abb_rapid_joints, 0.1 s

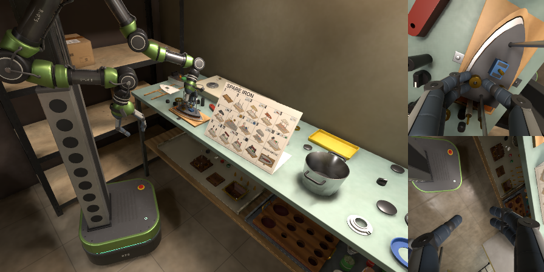R joints -3 -48 130 0 -104 1, 161 -217 164, 31 1 -95, 95 4 31, 49, tips 0 -34 146, 12 32 147, -12 32 147. L joints -4 20 52 29 -100 45, 507 140 55, 1 0 -100, -72 -69 0, 18, tips 0 19 144, 12 -17 146, -12 -16 147. Torso joints 839. Base. Camera 152 -1129 775, 27 76 -59, 95 -31 4
T_ROB_R: MoveAbsJ [-3.0,-48.2,130.3,0.2,-104.2,0.8], vmax, fine, tool0;
T_ROB_R: g_MoveTo 49.3;
T_ROB_R: Set_thumb [0.0,-33.9,145.8];
T_ROB_R: Set_index [11.5,32.4,146.7];
T_ROB_R: Set_middle [-11.5,32.4,146.7];
T_ROB_L: MoveAbsJ [-3.8,19.9,52.1,28.9,-99.6,45.4], vmax, fine, tool0;
T_ROB_L: g_MoveTo 18.1;
T_ROB_L: Set_thumb [0.0,18.9,144.4];
T_ROB_L: Set_index [11.5,-16.9,146.3];
T_ROB_L: Set_middle [-11.5,-15.6,146.6];
Set_torso [838.6];
Set_base [0.0,0.0,0.0];

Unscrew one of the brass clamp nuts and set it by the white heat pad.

T_ROB_R: g_MoveTo 49.5;
T_ROB_R: Set_thumb [0.0,-34.2,145.9];
T_ROB_R: Set_index [11.5,32.8,146.7];
T_ROB_R: Set_middle [-11.5,32.8,146.7];
T_ROB_L: MoveAbsJ [-7.8,25.2,43.8,12.2,-107.2,17.8], vmax, fine, tool0;
T_ROB_L: g_MoveTo 16.0;
T_ROB_L: Set_thumb [0.0,17.7,144.4];
T_ROB_L: Set_index [11.5,-17.0,146.1];
T_ROB_L: Set_middle [-11.5,-14.7,146.3];
Set_base [0.0,0.1,0.0];
